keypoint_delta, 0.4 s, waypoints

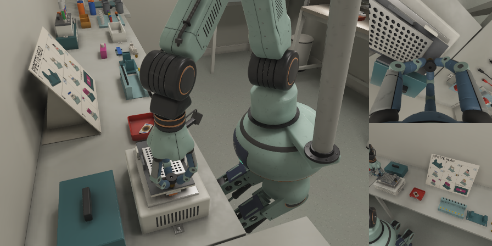R -30 456 423, -1 100 0, 38 0 -93, 20, tips 0 -19 146, 15 9 146, -15 8 146. Base. Camera 587, 0 59 81, 100 0 0

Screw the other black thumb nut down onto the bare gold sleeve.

R500499501530501484475501514t500510495i487493493m513492492 B500500500
